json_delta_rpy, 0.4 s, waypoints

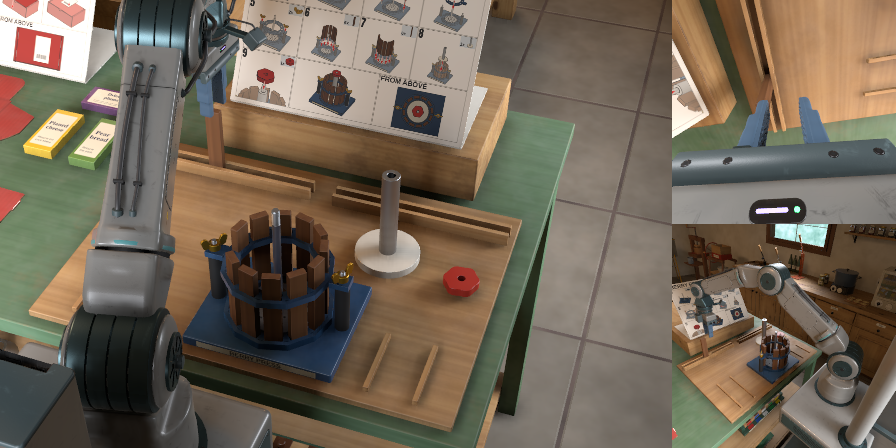R 677 178 189, -1 0 -100, -100 8 1, 32. Base. Camera -614 -482 1186, 71 25 -66, 33 -94 1

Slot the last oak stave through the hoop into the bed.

{"arm": {"position": {"x": 31.9, "y": 17.7, "z": -16.0}, "rotation": {"roll": 0.0, "pitch": -0.5, "yaw": 4.4}, "grip": 0.28}, "base": {"forward": 0.1, "left": 0.1, "turn_left": 0.0}}
